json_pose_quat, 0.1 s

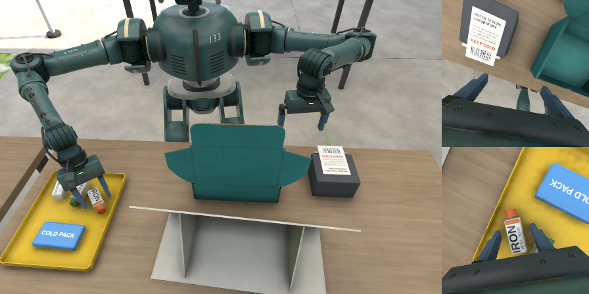R 506 -322 28, 27 16 -95, 49 -87 -1, 60. L 396 292 154, 0 0 -100, 0 -100 0, 110. Base. Camera 1003 28 731, -69 3 -72, 7 100 -3
{"right": {"position": [0.506, -0.322, 0.028], "rotation": [0.044, -0.955, -0.252, -0.151], "gripper": 0.060}, "left": {"position": [0.396, 0.292, 0.154], "rotation": [0.000, 1.000, 0.000, 0.000], "gripper": 0.110}, "base": [0.000, 0.000, 0.000]}

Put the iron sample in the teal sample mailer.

{"right": {"position": [0.506, -0.323, 0.027], "rotation": [0.044, -0.955, -0.252, -0.152]}, "left": {"position": [0.396, 0.291, 0.155]}}
